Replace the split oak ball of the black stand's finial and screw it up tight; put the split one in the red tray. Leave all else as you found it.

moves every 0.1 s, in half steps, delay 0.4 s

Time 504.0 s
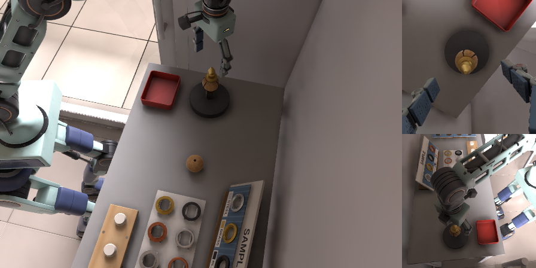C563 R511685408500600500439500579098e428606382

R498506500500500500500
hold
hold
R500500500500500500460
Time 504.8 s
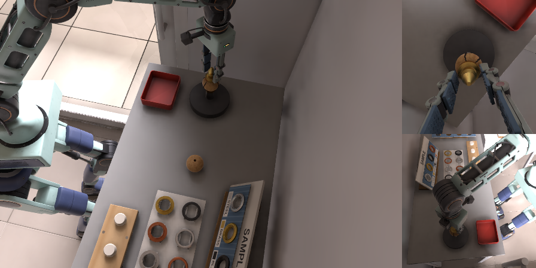C563 R512696407500600500439500579040e430608383

hold
hold
hold
R500500500500484500500
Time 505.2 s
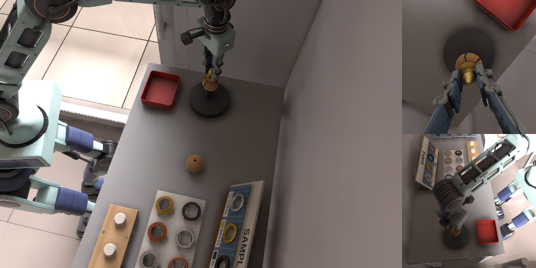C563 R512696407500600500439500579024e430608383

R500500500500464500500
R500500500500438500500
R500498500500416500500
R500498500502408500500
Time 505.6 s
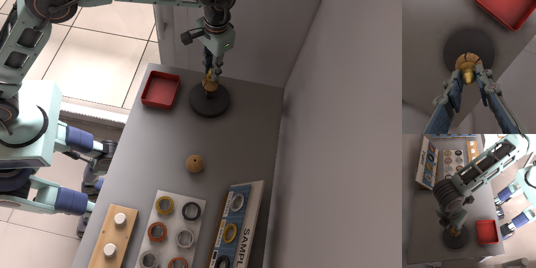C563 R512696407500600500438500578024e430608383

R500498500502404500500
R500498500502402500500
R500498500500404502500
R500498502500404502500
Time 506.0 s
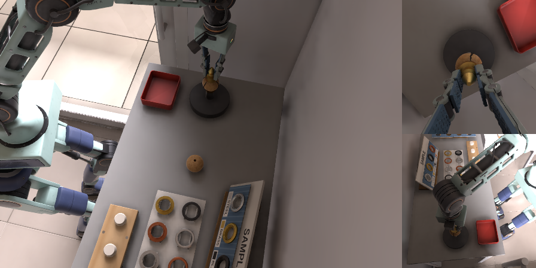C563 R512696407500600500408500538024e431608380

R500496502502404502500
R500496500502404502500
R500496500500404500500
R500496502500404500500
